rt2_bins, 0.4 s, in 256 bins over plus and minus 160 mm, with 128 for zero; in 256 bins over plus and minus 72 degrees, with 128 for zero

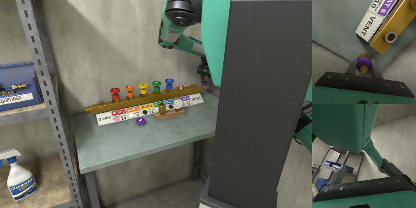R 158 25 331, -13 79 60, 90 -16 41, 110. L 708 356 84, 0 0 -100, 25 97 0, 38. Base. Camera -581 -16 609, 77 45 -45, 49 -87 -2

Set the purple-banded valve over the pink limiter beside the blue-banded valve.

0 128 128 128 128 128 128 0 121 134 160 128 128 157 189 128 128 128
